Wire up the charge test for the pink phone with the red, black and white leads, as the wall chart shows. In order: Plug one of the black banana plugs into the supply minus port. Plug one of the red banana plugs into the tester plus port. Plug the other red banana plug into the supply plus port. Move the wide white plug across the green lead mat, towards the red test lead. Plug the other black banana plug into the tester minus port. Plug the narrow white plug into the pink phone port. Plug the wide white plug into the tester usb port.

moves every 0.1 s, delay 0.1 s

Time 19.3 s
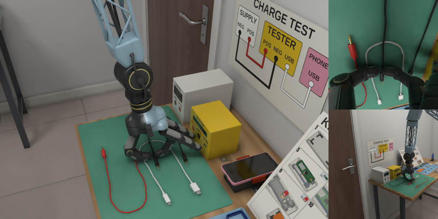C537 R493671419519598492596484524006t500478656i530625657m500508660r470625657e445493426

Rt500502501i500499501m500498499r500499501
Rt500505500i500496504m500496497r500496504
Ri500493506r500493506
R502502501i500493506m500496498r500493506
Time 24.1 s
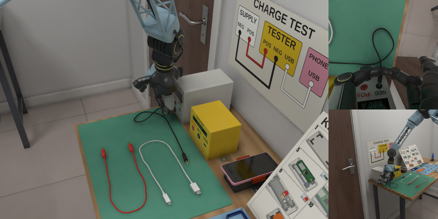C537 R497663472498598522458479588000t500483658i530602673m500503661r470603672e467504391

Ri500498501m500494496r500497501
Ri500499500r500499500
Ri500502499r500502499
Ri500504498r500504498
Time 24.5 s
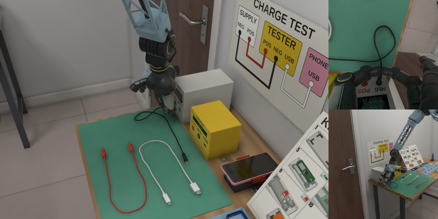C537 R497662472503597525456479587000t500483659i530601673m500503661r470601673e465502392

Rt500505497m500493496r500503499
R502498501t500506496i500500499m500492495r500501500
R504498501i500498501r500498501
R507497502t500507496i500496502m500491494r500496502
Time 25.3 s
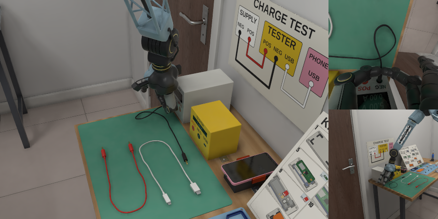C537 R499662473503597524456479587000t500483659i530599675m500503661r470599675e466503392

Ri500497501r500497501
hold
hold
R503499501
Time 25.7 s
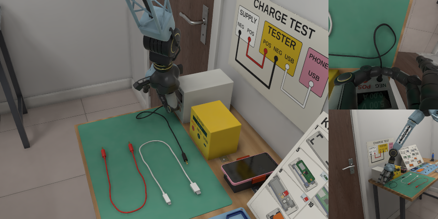C537 R500662473503597524456479587000t500483659i530595676m500504661r470595676e467503391

R498500499
R497500499
hold
R498500499
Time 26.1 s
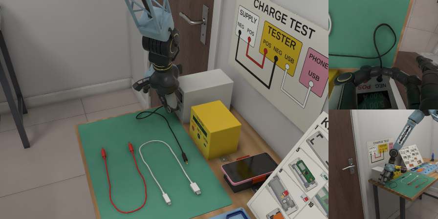C537 R500662473504597525456479587000t500483659i530595676m500503661r470595676e466502392

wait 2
Ri500502499m500492494r500503499
Rt500503497i500513493m500501497r500514493
Rt500499499i500521488m500510499r500517491
Rt500497499i500523486m500513500r500520487
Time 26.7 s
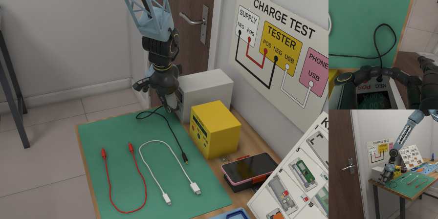C537 R499662473504597525456479587000t500484658i530606670m500506659r470606671e466502392

Rt500496500i500518487m500512501r500516489
Rr500513490
Ri500504496m500503500
Ri500505496
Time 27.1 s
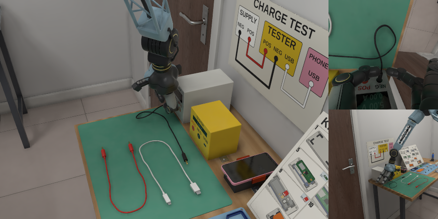C537 R499662473504597525455479587014t500481658i530621661m500517660r470623659e466502392

hold
Ri500504496
Ri500501499
hold
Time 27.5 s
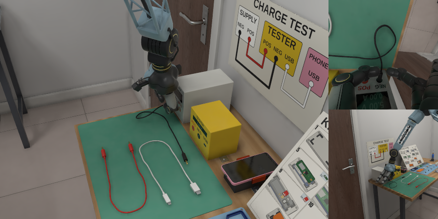C537 R499662473504597525455479587015t500480658i530625656m500518660r470624658e466502392

hold
R495491498t500497500m500503500
R490483495500498500500
R486479485500490500500
R485484473499481500500t500499500
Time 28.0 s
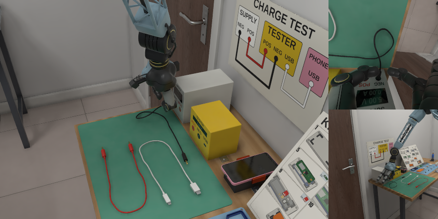C537 R496656470503597525451480585020t500477658i530625657m500520660r470624658e464498388

R485491463499472501500
R482497459499468501500
R481501454499464501500
R480501450499460500500
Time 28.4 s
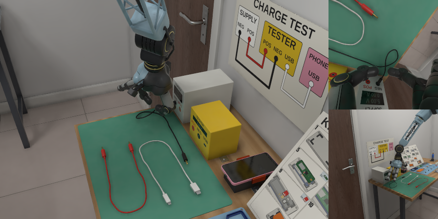C537 R489654455493597523420481558020t500477658i530625657m500521660r470624658e466500366

R479501446498457500500
R479500444498457500500
R479505448498458501500
R481511452498460501500e501519461
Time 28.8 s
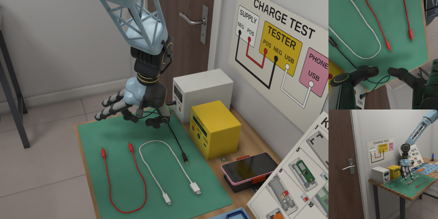C537 R481654436485598515402483511020t500477658i530625657m500521660r470624658e466504350

R486519465499468500500e505520476
R493525482499480500500e510521492
R498522495499490500500
R500513500
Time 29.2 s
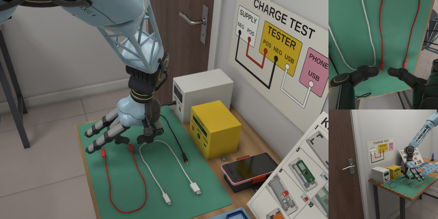C537 R476662424481598508405483473020t500477658i530625657m500521660r470624658e467511339

hold
hold
hold
R498508500
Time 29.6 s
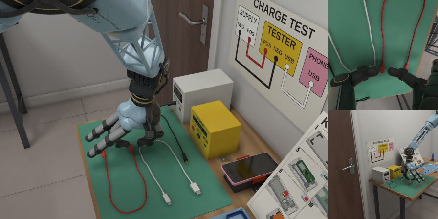C537 R476663424480598507406483471020t500477658i530625657m500521660r470624658e469514340

R496515500
R495518500
R497515500
R498512499
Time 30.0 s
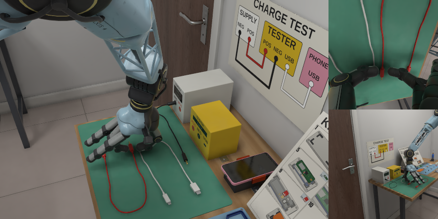C537 R475670424480598507406483472020t500477658i530625657m500521660r470624658e471517342

R500510500
hold
R498505500
Rt500498503
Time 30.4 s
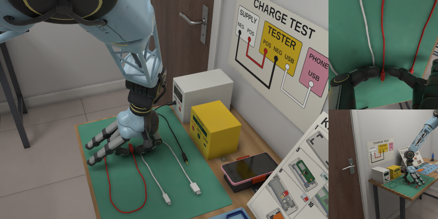C537 R475671424481598507405484472019t500479655i530625657m500521660r470624658e472518343

Rt500498504
Rt500497504
Rt500501503m500497500
Rt500503502m500495500
Rt500498502
